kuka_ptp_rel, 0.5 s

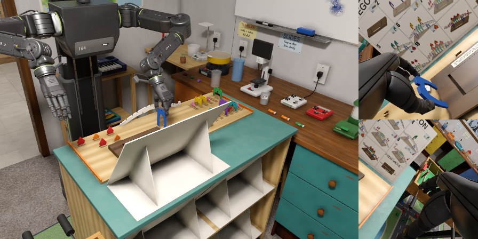R joints 112 73 -114 114 68 -57 49, 518 -315 237, 0 0 -100, 100 0 0, 81, tips 13 -10 103, 18 89 104, 3 90 105, -11 90 102, -24 88 86. L joints 90 27 -110 99 48 -64 87, 562 66 124, -1 0 -100, -100 0 1, 32, tips 14 -9 105, 13 -70 105, 5 -37 56, -8 -35 50, -18 -34 45. Torso joints 745. Base. Camera 1406 -574 721, -65 57 -51, 64 77 4

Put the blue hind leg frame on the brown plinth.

R: PTP_REL {A1 0.38, A2 -0.06, A3 0.24, A4 0.02, A5 0.45, A6 -0.49, A7 -0.20}
L: PTP_REL {A1 -1.07, A2 -4.25, A3 -0.10, A4 -4.18, A5 0.21, A6 0.29, A7 0.52}
L: GRIP(17.3)
L: SET_thumb({thumb_x -1.4, thumb_y 0.0, thumb_z -0.8})
SET_torso({t1 -3.5})
